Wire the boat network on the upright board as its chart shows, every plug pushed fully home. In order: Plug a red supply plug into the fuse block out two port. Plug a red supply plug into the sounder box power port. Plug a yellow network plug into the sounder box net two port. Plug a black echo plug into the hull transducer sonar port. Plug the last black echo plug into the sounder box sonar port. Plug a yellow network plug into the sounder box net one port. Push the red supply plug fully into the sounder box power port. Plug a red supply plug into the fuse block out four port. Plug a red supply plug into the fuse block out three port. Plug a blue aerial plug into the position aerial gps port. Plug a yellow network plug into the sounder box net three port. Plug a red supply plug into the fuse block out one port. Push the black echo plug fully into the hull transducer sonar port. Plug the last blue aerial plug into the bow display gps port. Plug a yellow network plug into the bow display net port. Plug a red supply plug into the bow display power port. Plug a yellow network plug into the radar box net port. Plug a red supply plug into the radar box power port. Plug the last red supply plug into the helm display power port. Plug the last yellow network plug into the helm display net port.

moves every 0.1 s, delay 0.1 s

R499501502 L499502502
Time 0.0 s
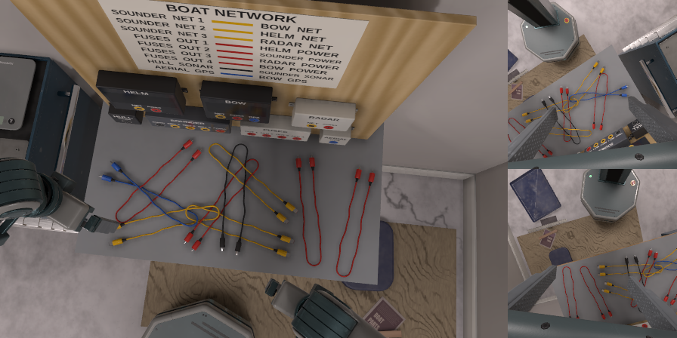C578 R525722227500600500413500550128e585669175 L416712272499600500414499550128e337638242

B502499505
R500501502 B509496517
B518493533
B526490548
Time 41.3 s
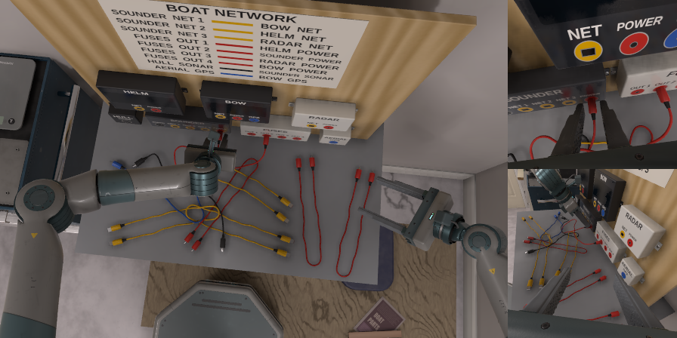C578 R571754287432559544554500584078e630701180 L476793334508579561599500488029e391724279

L523490457492523502500
L533502453489533504506
L540512449489540505500e500483504
L542516448490544505507
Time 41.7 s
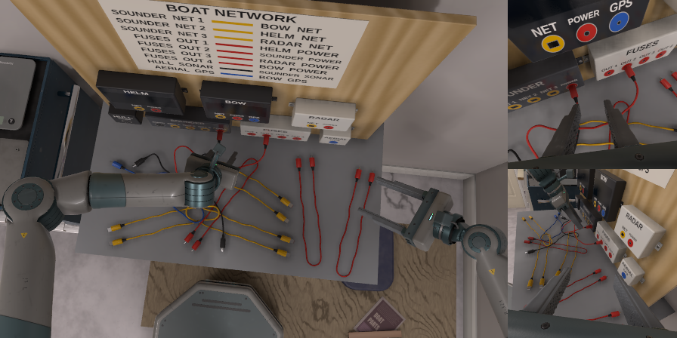C578 R571754287432559544554500584078e630701180 L483790320519584551593501463043e388720280

L542517447492546504500
L540518447495547503507
L539517448498547501500e509491503
L540516448500547498506
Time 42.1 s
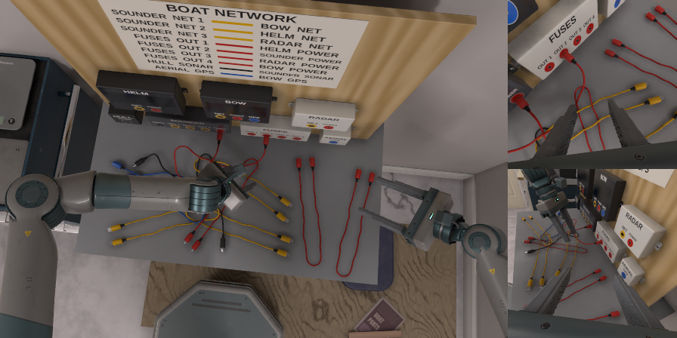C578 R571754287432559544554500584078e630701180 L496794303535589530564501423057e390717281

L540515448501547494500
L540515447501546490507
L540516444501545487500
L538514445500543484505
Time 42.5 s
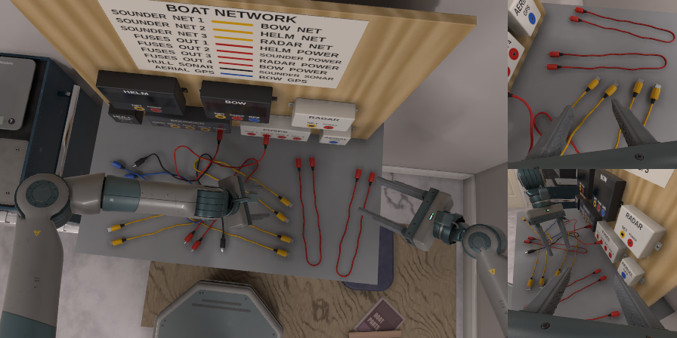C578 R571754287432559544554500584078e630701180 L509799286551586509518500402070e394717282

L533513447498539483500e512509499
L528511455497533484500e511511498
L521508466497524487500e507513497
L514506479498516490500e504512497
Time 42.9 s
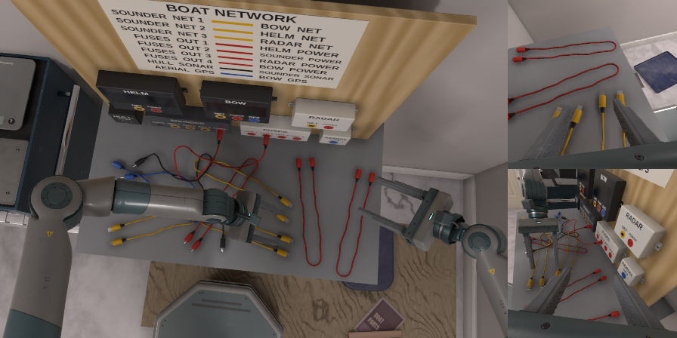C578 R571754287432559544554500584078e630701180 L520802269563576484476499403075e398722281

L507504490
L503503497
hold
L500502503500501500500
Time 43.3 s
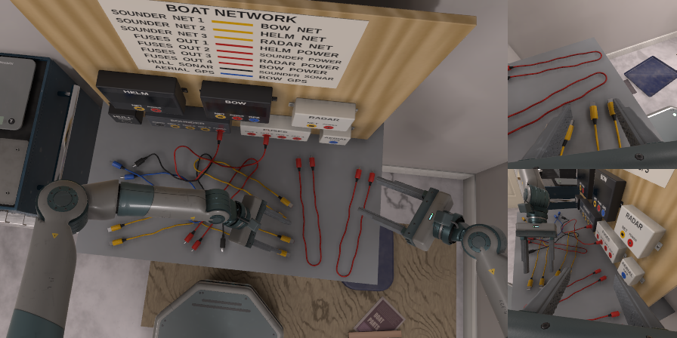C578 R571754287432559544554500584078e630701180 L522803264566571476466500406075e399727279

L500502504
hold
hold
L502507504500500500460
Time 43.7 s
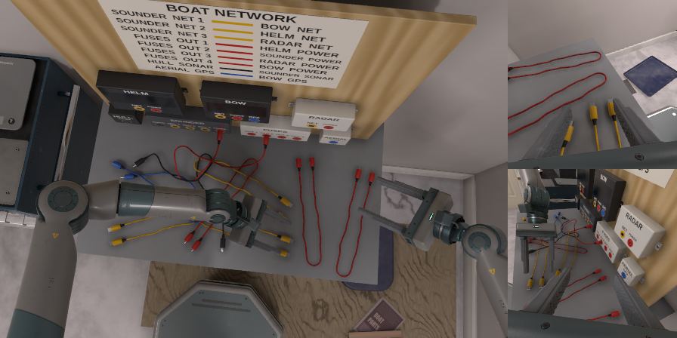C578 R571754287432559544554500584078e630701180 L522803264566571476465500406075e399727279

L503512503500500500460
L506521503500499500474
L507527503
L506531502
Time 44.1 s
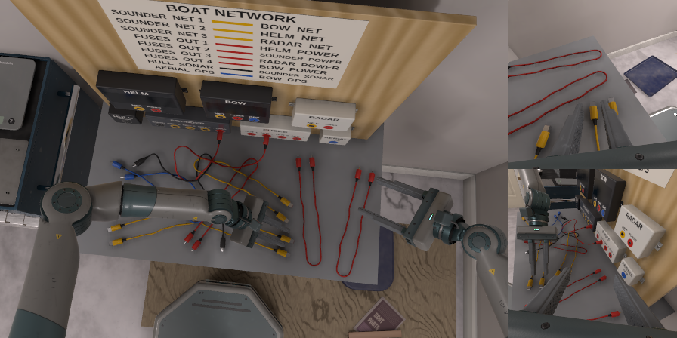C578 R571754287432559544554500584078e630701180 L524807264566571476466500406031e400729279

L504529503
L502523504
L501516504
L500510504
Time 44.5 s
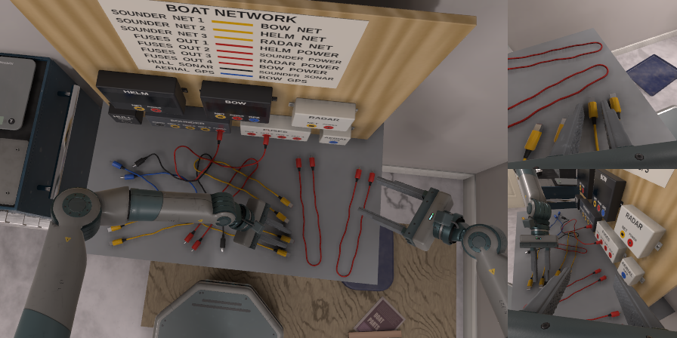C578 R571754287432559544554500584078e630701180 L525815263567571476466500406031e403736276

L500506504500500500469
hold
hold
hold
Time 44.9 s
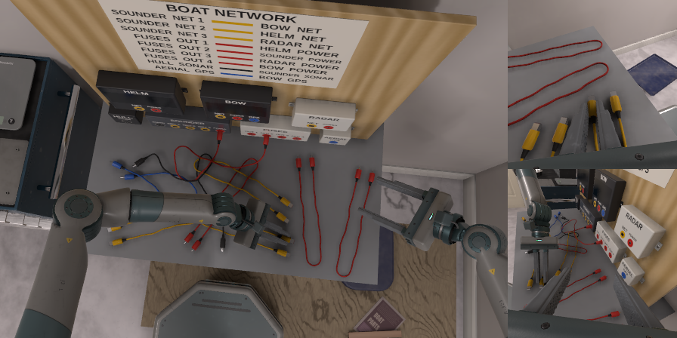C578 R571754287432559544554500584078e630701180 L525816263567571476466500406015e403737276

L499502504
L499496505
L497487507501498501500
L490476517502492504500
L481469526502486508500
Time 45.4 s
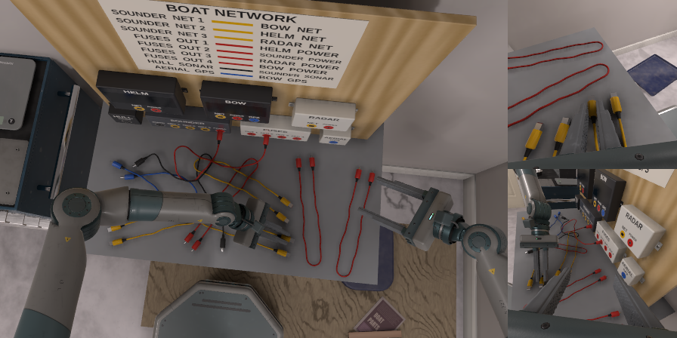C578 R571754287432559544554500584078e630701180 L525813264567571477467500405015e403736276

L470470536501478511500e478451514
L461475544501472514500e470468507
L452483552500465514500e463483501
L446487558500460513500
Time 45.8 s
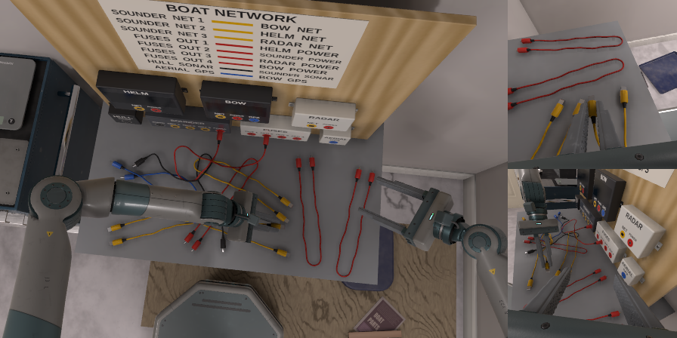C578 R571754287432559544554500584078e630701180 L515804274561579494490499400015e398722281

L442490558499456511500
L440491557498454509500
L440492555499453505500e463503492
L439492554500453502500
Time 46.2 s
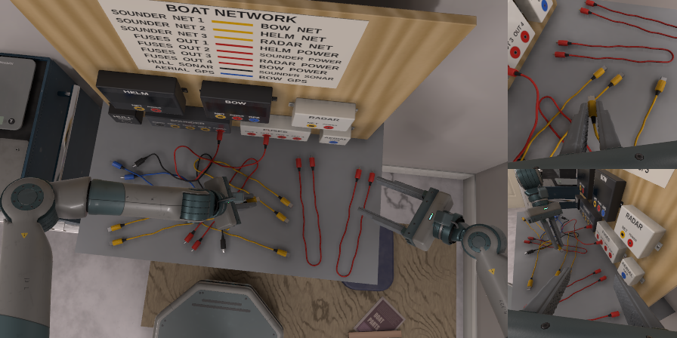C578 R571754287432559544554500584078e630701180 L497800292548586518537499407015e386720280

L439492554502454498500
L438491554504454496500
L437490555508455494500e467508487
L436490555511456493500e472506488
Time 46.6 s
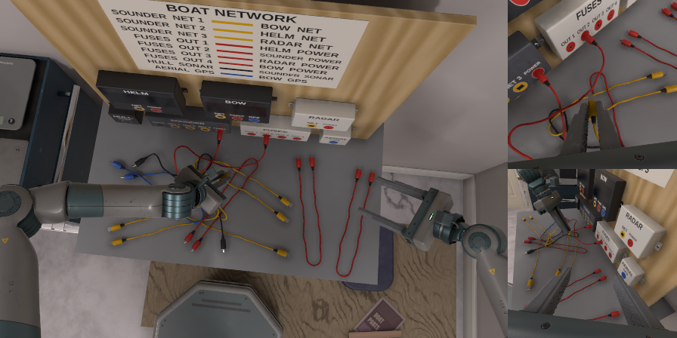C578 R571754287432559544554500584078e630701180 L478796308534585541578500437015e374723276

L438492554514459494500e477507489
L443495551515463495500e483513489
L455503544513471497500e490515491
L470512538509481498500e497514494
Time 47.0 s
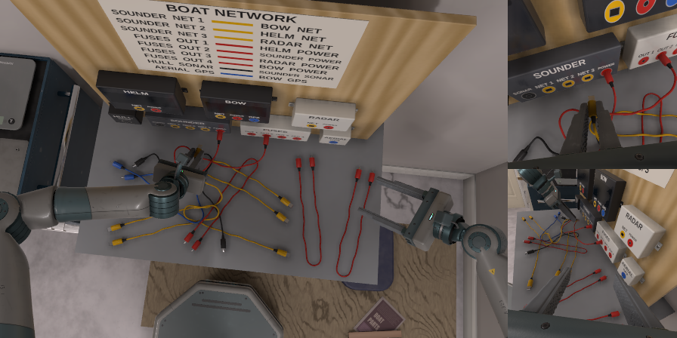C578 R571754287432559544554500584078e630701180 L458793325515575564597500477015e367726273

L484516528505490499500
L494516519
L498511511
hold
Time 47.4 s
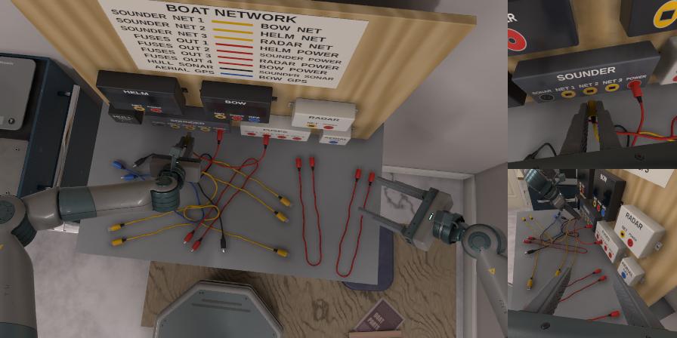C578 R571754287432559544554500584078e630701180 L453797334508571570599500489015e368731271

hold
hold
L500503504500499500500
L500503508500498500500
L501503511
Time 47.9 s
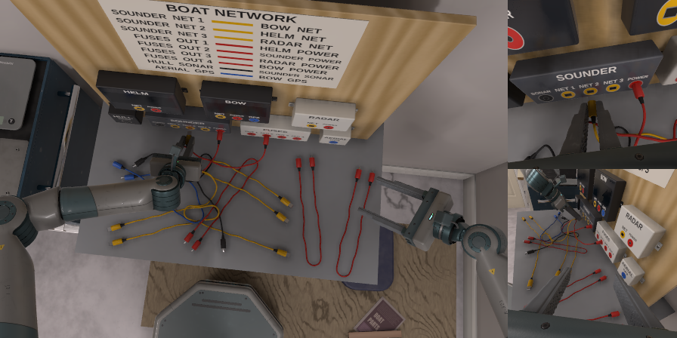C578 R571754287432559544554500584078e630701180 L453797334508571570599500489015e368731271

L501503514
L501502516
L501502516
L501502515
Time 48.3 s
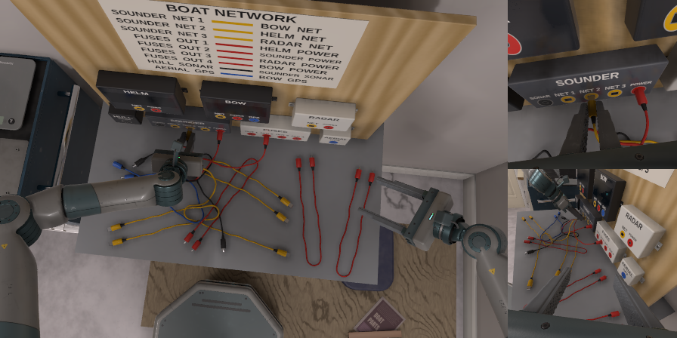C578 R571754287432559544554500584078e630701180 L453798338506571570600500491015e370732272

L501502513
hold
L500503511
hold
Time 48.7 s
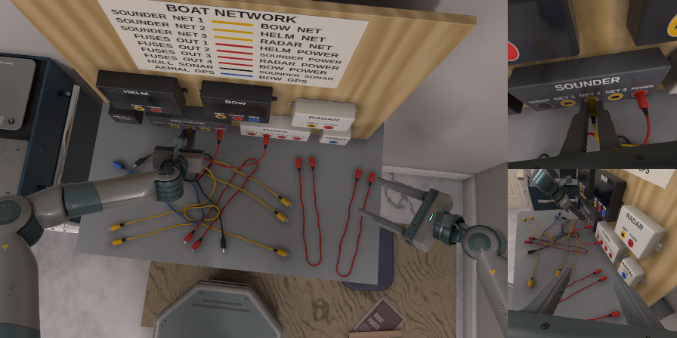C578 R571754286432559544554500584078e630701180 L453797339506572569600500491015e372731272

hold
hold
L500503503
L499503500501500501500
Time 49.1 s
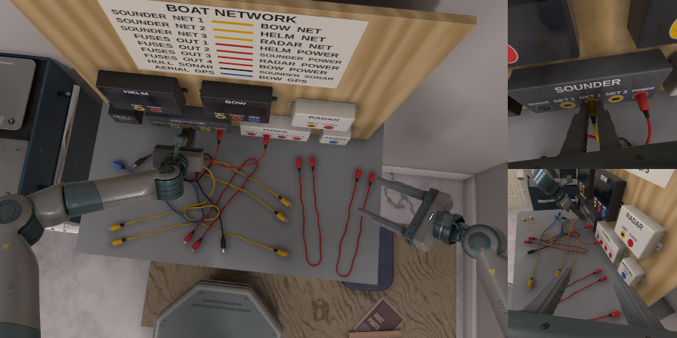C578 R571754287432559544554500584078e630701180 L453797340506571570600500491015e372731273

L499502499
R500501502
hold
hold
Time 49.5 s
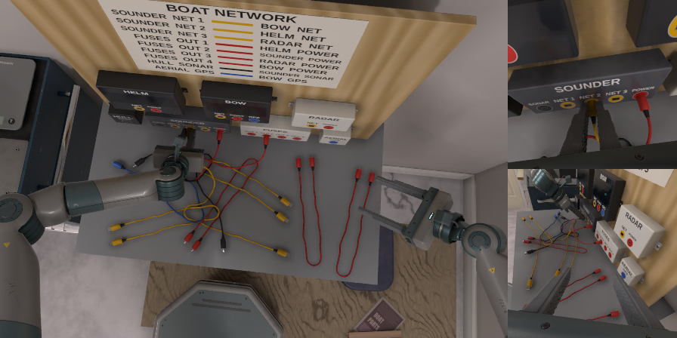C578 R571754287432559544554500584078e630701180 L453798340506571570600501491015e372732273

hold
hold
L500502500499500500514
hold
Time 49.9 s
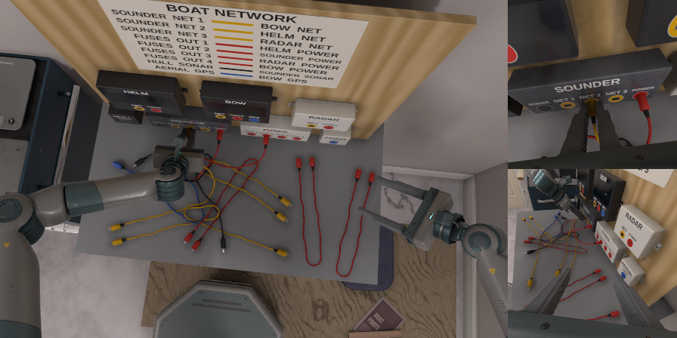C578 R571754287432559544554500584078e630701180 L453798340506571570600501491019e372732272

L499502501
hold
L499501500
L499496495e490491500
